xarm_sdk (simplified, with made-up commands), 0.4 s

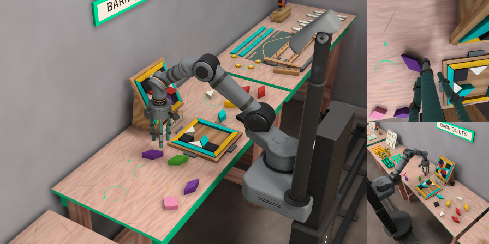R 634 -10 71, 0 0 -100, 59 -81 0, 57. Base. Camera -412 1478 1377, 44 -71 -55, -85 -53 0
arm.set_servo_cartesian([633.8, -10.4, 70.5, 179.9, 0.0, 36.2])
arm.set_gripper_position(380)
base.move(0.0, 0.0, 0.0)

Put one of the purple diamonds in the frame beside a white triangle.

arm.set_servo_cartesian([647.6, 35.1, 60.4, 179.9, 0.0, 38.2])
base.move(0.0, -0.1, 0.0)
